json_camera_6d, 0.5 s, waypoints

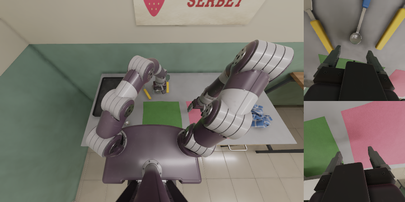R 308 64 721, 0 47 88, 100 1 -1, 82. L 58 -74 849, 0 47 88, 100 -6 4, 82. Base. Head 0 62. Camera 1559, 0 -47 -88
{"right": {"position": [0.308, 0.064, 0.721], "rotation": [0.009, -0.883, 0.469, 1.000, 0.007, -0.006], "gripper": 0.082}, "left": {"position": [0.058, -0.074, 0.849], "rotation": [-0.072, -0.880, 0.469, 0.997, -0.063, 0.035], "gripper": 0.082}, "base": [0.000, 0.000, 0.000], "head": [0.001, 1.083]}

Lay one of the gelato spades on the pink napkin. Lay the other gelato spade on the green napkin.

{"right": {"position": [0.257, -0.011, 0.773], "rotation": [0.025, -0.884, 0.467, 1.000, 0.025, -0.007], "gripper": 0.074}, "left": {"position": [0.022, -0.087, 0.853], "rotation": [-0.179, -0.871, 0.458, 0.984, -0.158, 0.085], "gripper": 0.074}, "base": [0.000, 0.000, 0.000], "head": [0.001, 1.083]}
